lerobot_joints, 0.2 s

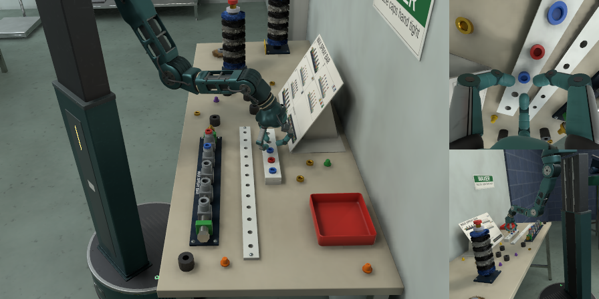R joints 68 23 78 14 -64 159, 289 -450 55, 0 0 -100, -67 75 0, 34, tips 0 -26 136, 22 13 137, -22 13 136. Torso joints 735. Base. Camera -594 -1270 895, 52 63 -58, 75 -66 -3
{"j1.pos": 67.8, "j2.pos": 23.0, "j3.pos": 78.4, "j4.pos": 13.9, "j5.pos": -63.9, "j6.pos": 158.5, "grip.pos": 23, "thumb_x.pos": 0.0, "thumb_y.pos": -25.6, "thumb_z.pos": 136.4, "index_x.pos": 21.8, "index_y.pos": 12.6, "index_z.pos": 136.7, "middle_x.pos": -21.7, "middle_y.pos": 12.5, "middle_z.pos": 136.4, "t1.pos": 734.8, "forward.pos": 0.0, "left.pos": 0.0, "turn_left.pos": 0.0}

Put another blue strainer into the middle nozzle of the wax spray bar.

{"j1.pos": 67.9, "j2.pos": 22.7, "j3.pos": 77.8, "j4.pos": 14.1, "j5.pos": -62.9, "j6.pos": 158.2, "grip.pos": 23, "thumb_x.pos": 0.0, "thumb_y.pos": -25.5, "thumb_z.pos": 136.4, "index_x.pos": 22.2, "index_y.pos": 12.2, "index_z.pos": 136.9, "middle_x.pos": -22.7, "middle_y.pos": 12.6, "middle_z.pos": 136.4, "t1.pos": 734.7, "forward.pos": -0.2, "left.pos": 0.0, "turn_left.pos": 0.0}
